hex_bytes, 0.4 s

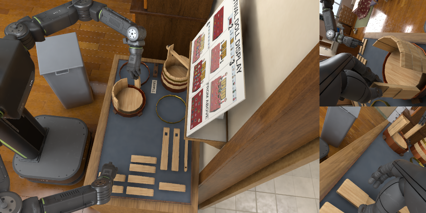R -155 1128 241, 0 100 0, 8 0 100, 39, tips 13 14 104, 20 65 105, 5 65 105, -8 34 55, -18 33 50. L -48 1013 689, 31 94 -16, 44 1 90, 2, tips 12 -31 105, 21 -44 106, 5 -46 105, -9 -35 47, -18 -35 43. Base. Camera 1183, 6 89 46, 100 -6 0

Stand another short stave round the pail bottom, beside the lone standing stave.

7FD80587B80080080084480080080080080080080080080080080080080080080084F80783C8297AA764FFF8008008008008008008048047F4800800800800800800800800800
